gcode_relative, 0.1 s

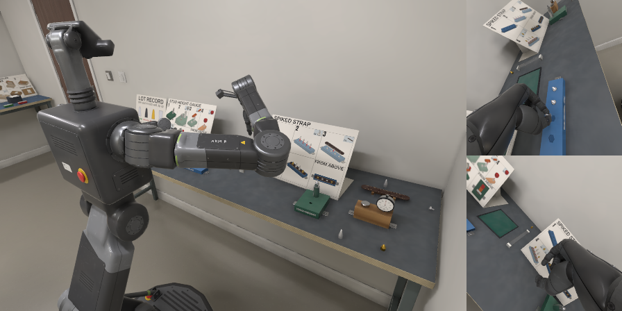R 481 -250 302, 0 0 -100, 97 26 0, 12, tips 15 28 124, 15 66 125, 7 43 74, -10 41 66, -22 39 60. L 501 177 53, 1 0 -100, -50 87 -1, 0, tips 15 -37 124, 16 -54 125, 6 -44 69, -10 -41 61, -21 -40 55. Base. Camera -350 -795 699, 70 55 -45, 59 -81 -7

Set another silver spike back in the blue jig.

T1 G91 G1 X0.0 Y0.0 Z0.0 A0.0 B0.0 C0.0 S11.9
T2 G91 G1 X0.0 Y-0.1 Z-1.0 A0.0 B0.0 C0.0 S0.4
